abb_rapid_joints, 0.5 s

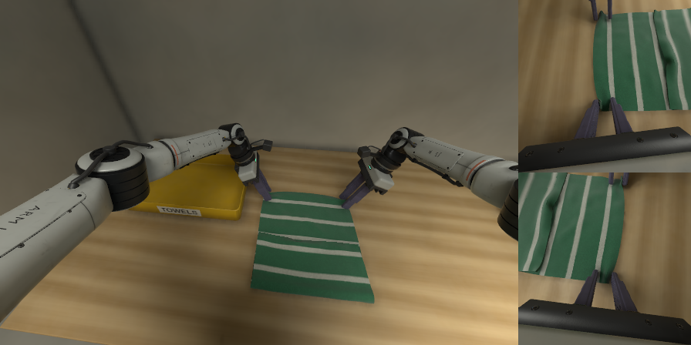R joints 77 25 -102 33 -61 72 -87, 601 -243 817, -6 34 -94, 100 -2 -7, 32. L joints 75 6 -96 34 -68 63 -64, 606 24 818, -1 -41 -91, -99 -9 5, 27. Torso joints 400. Base. Head 6 45. Camera 150 8 1372, 71 7 -70, 10 -100 0
T_ROB_R: MoveAbsJ [77.1,24.6,-101.7,33.1,-61.0,72.4,-86.6], vmax, fine, tool0;
T_ROB_R: g_MoveTo 32.2;
T_ROB_L: MoveAbsJ [74.8,6.0,-96.3,34.2,-68.1,63.1,-64.0], vmax, fine, tool0;
T_ROB_L: g_MoveTo 27.5;
Set_torso [399.8];
Set_base [0.0,0.0,0.0];
Set_head [5.6,44.8];

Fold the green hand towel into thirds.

T_ROB_R: MoveAbsJ [76.9,25.3,-101.9,34.6,-61.1,72.5,-85.7], vmax, fine, tool0;
T_ROB_R: g_MoveTo 19.6;
T_ROB_L: MoveAbsJ [74.6,6.5,-96.5,35.5,-68.1,63.3,-63.0], vmax, fine, tool0;
T_ROB_L: g_MoveTo 18.7;
Set_base [-0.1,0.0,0.0];
